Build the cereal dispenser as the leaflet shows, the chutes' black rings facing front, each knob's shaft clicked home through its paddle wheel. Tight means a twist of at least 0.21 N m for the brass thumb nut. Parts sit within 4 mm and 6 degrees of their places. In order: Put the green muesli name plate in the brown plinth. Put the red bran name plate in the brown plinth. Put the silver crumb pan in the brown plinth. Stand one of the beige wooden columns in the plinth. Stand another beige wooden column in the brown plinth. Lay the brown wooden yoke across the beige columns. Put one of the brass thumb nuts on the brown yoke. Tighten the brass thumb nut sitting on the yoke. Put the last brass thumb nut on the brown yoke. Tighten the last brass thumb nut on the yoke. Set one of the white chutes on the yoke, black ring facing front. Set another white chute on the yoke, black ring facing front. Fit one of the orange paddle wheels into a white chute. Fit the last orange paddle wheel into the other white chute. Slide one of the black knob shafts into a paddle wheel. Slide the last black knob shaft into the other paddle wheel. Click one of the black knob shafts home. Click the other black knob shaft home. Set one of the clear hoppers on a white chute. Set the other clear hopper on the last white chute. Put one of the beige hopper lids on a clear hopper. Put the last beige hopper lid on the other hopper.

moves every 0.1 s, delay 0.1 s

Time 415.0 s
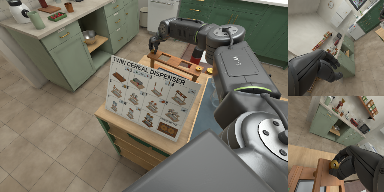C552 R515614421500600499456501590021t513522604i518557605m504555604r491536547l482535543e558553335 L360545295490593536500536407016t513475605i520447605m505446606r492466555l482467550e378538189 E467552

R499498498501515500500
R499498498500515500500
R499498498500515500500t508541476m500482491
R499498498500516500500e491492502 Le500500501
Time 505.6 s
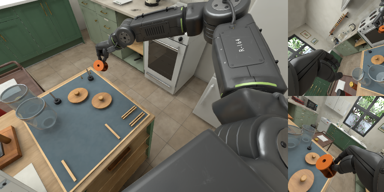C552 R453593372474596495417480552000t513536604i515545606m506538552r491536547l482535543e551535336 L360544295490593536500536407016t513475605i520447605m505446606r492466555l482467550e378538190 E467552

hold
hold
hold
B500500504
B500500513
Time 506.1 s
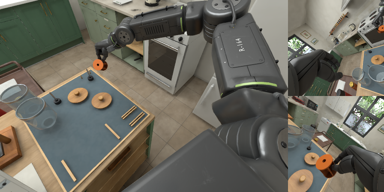C552 R452593372474596495417480552000t513536604i515545606m506538552r491536547l482535543e550535335 L360544295490593536500536407016t513475605i520447605m505446606r492466555l482467550e378538189 E467552

B500500524
B500500535
B500500545
B500501554
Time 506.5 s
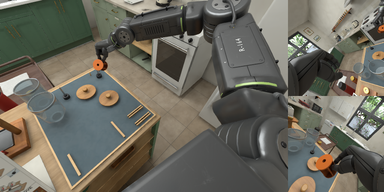C552 R452593372474596495417480552000t513536604i515545606m506538552r491536547l482535543e550535335 L360544295490593536500536407016t513475605i520447605m505446606r492466555l482467550e378538189 E467552

B500501562
B500501568
B500500573
B500500576
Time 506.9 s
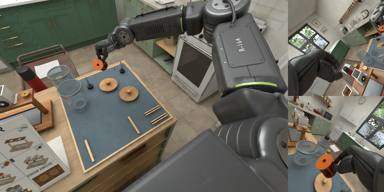C552 R452593372474596495417480552000t513536604i515545606m506538552r491536547l482535543e551535335 L360544295490593536500536407016t513475605i520447605m505446606r492466555l482467550e378538189 E467552

Rt507517492 B499500577
B499501577
B500501574
B500501570
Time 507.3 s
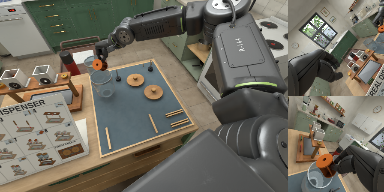C552 R452593372474596495417480552000t514536604i515545606m506538552r491536547l482535543e550535336 L360544295490593536500537407016t513475605i520447605m505446606r492466555l482467550e378538190 E467552

B500500564
Rt504516493 B500500558
B500500549
B500500539
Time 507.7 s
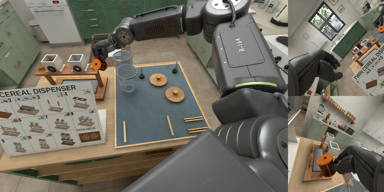C552 R452593372474596495417480552000t515536604i515545606m506538552r491536547l482535543e551535336 L360544295490593536500536407016t513475605i520447605m505446606r492466555l482467550e378538190 E467552

B500500528
B500500517
B500500507
hold
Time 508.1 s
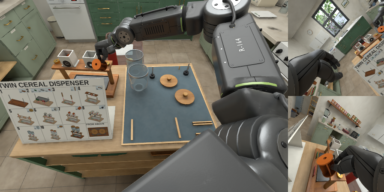C552 R452593372474596495417480552000t515536604i515545606m506538552r491536547l482535543e551535336 L360544295490593536500537407016t513475605i520447605m505446606r492466555l482467550e378538190 E467552

hold
hold
hold
R500496500501500500500
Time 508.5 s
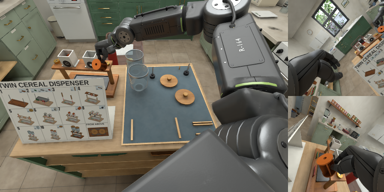C552 R452593372474596495417480552000t515536604i515545606m506538552r491536547l482535543e550535336 L360544295490593536500536407016t513475605i520447605m505446606r492466555l482467550e378538189 E467552

R495483507506498497500
R489469514513496493500
R484463520518495491500
R481466521520494489500
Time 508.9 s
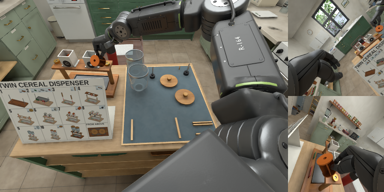C552 R450586376479598505414479547000t515536604i515545606m506538552r491536547l482535543e546532335 L360544295490593536500536407016t513475605i520447605m505446606r492466555l482467550e378538189 E467552

R479474522520494489500
R478482521521493489500e462490496
R478488521521493489500
R478491520521493489500
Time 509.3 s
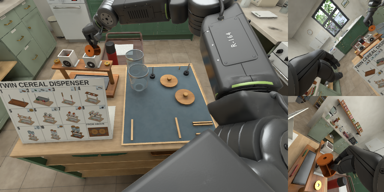C552 R443579384490596525408481536000t515536604i515545606m506538552r491536547l482535543e536528334 L360544295490593536500536407016t513475605i520447605m505446606r492466555l482467550e378538190 E467552

R477497519521494489500t503516494i503481491
R477504517521494490500
R476514515522493490500
R476519513521493491500e464518495
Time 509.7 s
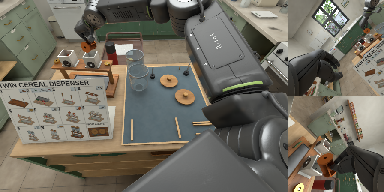C552 R436580391499589546404486525000t514535605i514544605m506538552r491536547l482535543e524529333 L360544295490593536500536407016t513475605i520447605m505446606r492466555l482467550e378538189 E467552

R483518509515495493500e473519497
hold
R498505501504499499500
R502501499502500500500
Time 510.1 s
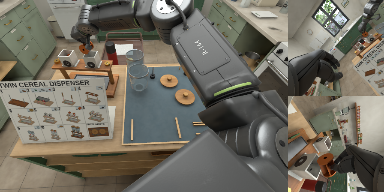C552 R431584394502582557403489519000t514535605i514544605m506538552r491536547l482535543e518533332 L361544295490593536500536407016t513475605i520447605m505446606r492466555l482467550e379538189 E467552

hold
Rt503517492i504482491
hold
R501500499500499500500
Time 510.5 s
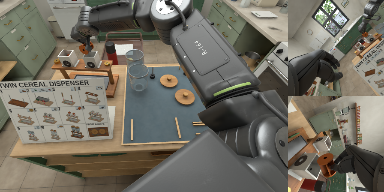C552 R431584394502582557403489519000t514535604i514544605m506538552r491536547l482535543e518533332 L360544295490593536500536407016t513475605i520447605m505446606r492466555l482467550e378538189 E467552

R502500500500494498500
R504500500499488496500
R505500501499483494500
R505499500499482494500
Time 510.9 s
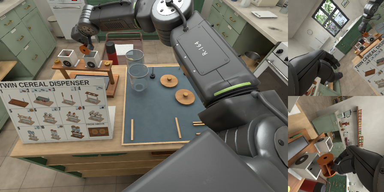C552 R431584394500582557401493510000t514535604i514544605m506538552r491536547l482535543e519535333 L361544295490593536500536407016t513475605i520447605m505446606r492466555l482467550e378538190 E467552

R504499500499486496500
hold
R502499499500496499500t502517493
hold
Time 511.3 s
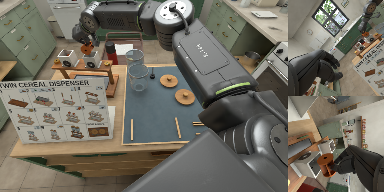C552 R432584394496583556400497498000t514535604i514544605m506538552r491536547l482535543e520538333 L361544295490593536500536407016t513475605i520447605m505446606r492466555l482467550e378538189 E467552

hold
hold
R502500499
R502502499
R503504498500501500500
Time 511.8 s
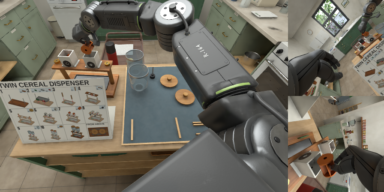C552 R432585395496583556400497497000t514535604i514544605m506538552r491536547l482535543e520539334 L361544295490593536500536407016t513475605i520447605m505446606r492466555l482467550e378538189 E467552

R503506498
R503506498500502501500
R503507499
R502507499
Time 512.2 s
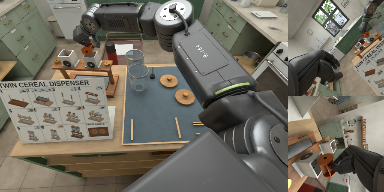C552 R432587394496583556400497499000t514535604i514544605m506538552r491536547l482535543e520539334 L361544295490593536500536407016t513475605i520447605m505446606r492466555l482467550e378538189 E467552

R502507499
R502507499
R502507499
R502507499
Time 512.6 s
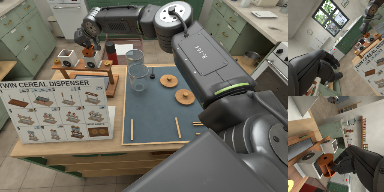C552 R432589394496583556400496499000t514535604i514544605m506538552r491536547l482535543e520540334 L361544295490593536500536407016t513475605i520447605m505446606r492466555l482467550e378538189 E467552

R502507499
R502507498
R502507498
R502507499
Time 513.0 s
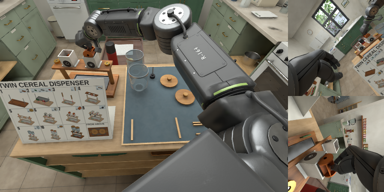C552 R432592394496583556400496499000t514535604i514544605m506538552r491536547l482535543e520541334 L361544295490593536500536407016t513475605i520447605m505446606r492466555l482467550e378538189 E467552

R502507499
R502507499
R502507499
R502507499
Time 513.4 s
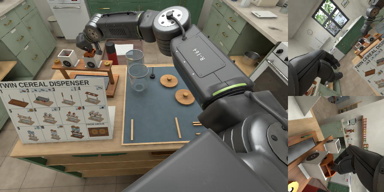C552 R432594394496583556400496499000t514535604i514544605m506538552r491536547l482535543e520543334 L361544295490593536500536407016t513475605i520447605m505446606r492466555l482467550e378538189 E467552

R502507499
R502507498
R502507498e495502499
R502507498t501517493
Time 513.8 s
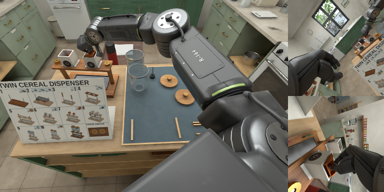C552 R432597394496583556400496499000t514535604i514544605m506538552r491536547l482535543e519544334 L361544295490593536500536407016t513475605i520447605m505446606r492466555l482467550e378538189 E467552

R502506499
R502506499
R502507499
R502507499
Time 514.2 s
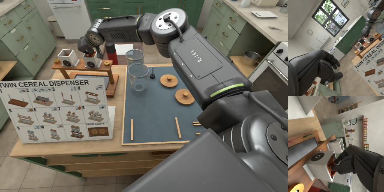C552 R432599394496583556400496499000t513535604i514544605m506538552r491536547l482535543e519544334 L361544295490593536500536407016t513475605i520447605m505446606r492466555l482467550e378538190 E467552

R502506499
hold
hold
hold
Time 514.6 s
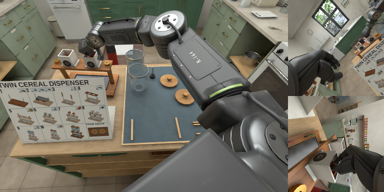C552 R432601394496583556400496499000t513535604i514544605m506538552r491536547l482535543e518545334 L361544295490593536500536407016t513475605i520447605m505446606r492466555l482467550e378538190 E467552

hold
hold
R503499499
R504499498
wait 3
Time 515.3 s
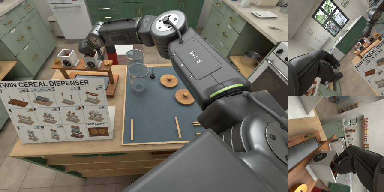C552 R432600394496583556400496499000t513535604i514544605m506538552r491536547l482535543e519545334 L361544295490593536500536407016t513475605i520447605m505446606r492466555l482467550e378538189 E467552

R502499499t502516494i503484493
Rt501507497i501493497
Rt500499500i500501500
hold
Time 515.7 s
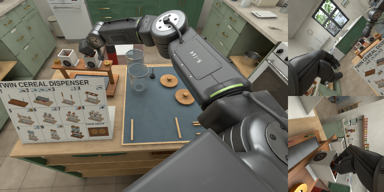C552 R432600394496583556400496499000t513534604i514545605m506538552r491536547l482535543e519545334 L361544295490593536500536407016t513475605i520447605m505446606r492466555l482467550e378538189 E467552

Rt500498500i500501500
Rt500498500i500501500
Rt500496500i499503500
Rt500495500i499506500m500499504r500498502l500499501
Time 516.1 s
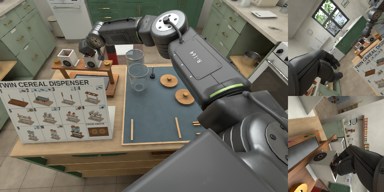C552 R432600394496583556400496499000t513531605i514547605m506538552r491536547l482535543e519545334 L361544295490593536500536407016t513475605i520447605m505446606r492466555l482467550e378538189 E467552

Ri499505500m500499503r501497503l500498504
Rt500497500m500499506r500499505l500499504
Rt500497500i500501500r500500503
Rr500500502
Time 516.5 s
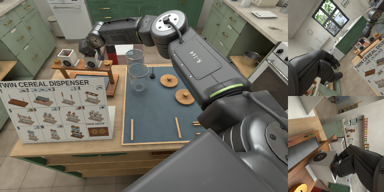C552 R432600394496583556400496499003t512528604i513551605m506536558r492534552l482533547e519545334 L361544295490593536500536407016t513475605i520447605m505446606r492466555l482467550e378538190 E467552

Ri500501500m500500502r500500502l500500501
R503498499t501496501l500500501
R502495499m499500502r500500502l500500501
R502495499t500496501r500500502l501500501
Rm500500502
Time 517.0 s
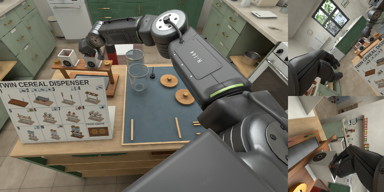C552 R432600394497583556400496499006t513526605i513552605m505536561r492534554l482533549e519544334 L361544295490593536500536407016t513475605i520447605m505446606r492466555l482467550e378538190 E467552

Rt500499500r500500501l501500501
Rt500501500
hold
Rl500499501
R502499498
R502491498
R502481498
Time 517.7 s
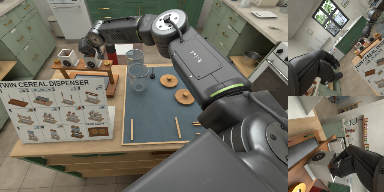C552 R432599394496583556400496499006t513526605i513552605m506536562r492534555l482532550e519544334 L361544295490593536500536407016t513475605i520447605m505446606r492466555l482467550e378538189 E467552

R502472498
R502468498
R502474498
R502484499
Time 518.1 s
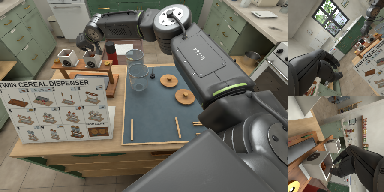C552 R432591394496583556400496499006t513526605i513552605m506536562r492534555l482532550e520540334 L361544295490593536500536407016t513475605i520447605m505446606r492466555l482467550e378538189 E467552

R502492499
hold
hold
hold
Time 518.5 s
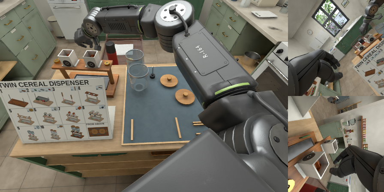C552 R432588394496583556400496499006t513526605i513552605m506536562r492534555l482532550e521539334 L361544295490593536500536407016t513475605i520447605m505446606r492466555l482467550e378538190 E467552

Ri500501500
Rt500495501i500507502m499500506
Rt499483501i502520502m499505521
Rt500471500i504529500m498527537
Rt500470498i504527497m501546534
Ri503517497m502543519
